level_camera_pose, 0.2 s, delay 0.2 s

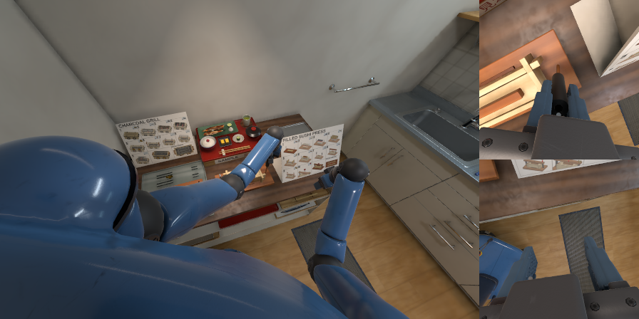R 376 633 329, 10 95 28, 95 -18 26, 64. L 168 734 539, 4 99 12, 94 0 -35, 21. Base. Head 24 54. Camera 1742, 0 81 59, 100 0 0
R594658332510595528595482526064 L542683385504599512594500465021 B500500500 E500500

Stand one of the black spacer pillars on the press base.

L542700385504599512594500465000
